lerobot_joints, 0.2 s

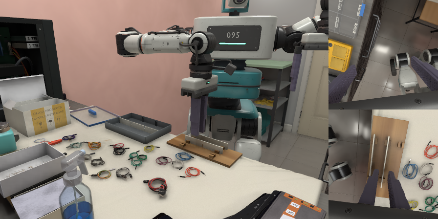R joints 86 27 -87 96 87 -91 5, 461 -93 62, 0 0 -100, 89 -45 0, 22. L joints -20 123 35 131 121 -78 54, 315 265 182, 0 0 -100, 0 -100 0, 128. Torso joints 266. Camera 1098 -43 331, -92 -23 -31, -24 97 0
{"right_j1.pos": 86.5, "right_j2.pos": 27.4, "right_j3.pos": -87.4, "right_j4.pos": 96.5, "right_j5.pos": 86.9, "right_j6.pos": -91.2, "right_j7.pos": 5.4, "right_grip.pos": 17, "left_j1.pos": -20.1, "left_j2.pos": 123.3, "left_j3.pos": 35.3, "left_j4.pos": 131.5, "left_j5.pos": 120.8, "left_j6.pos": -77.8, "left_j7.pos": 54.1, "left_grip.pos": 100, "t1.pos": 266.5}

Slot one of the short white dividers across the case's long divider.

{"right_j1.pos": 84.9, "right_j2.pos": 27.4, "right_j3.pos": -88.2, "right_j4.pos": 96.3, "right_j5.pos": 85.3, "right_j6.pos": -89.8, "right_j7.pos": 5.3, "right_grip.pos": 17, "left_j1.pos": -20.1, "left_j2.pos": 123.3, "left_j3.pos": 35.3, "left_j4.pos": 131.5, "left_j5.pos": 120.8, "left_j6.pos": -77.8, "left_j7.pos": 54.1, "left_grip.pos": 100, "t1.pos": 266.5}
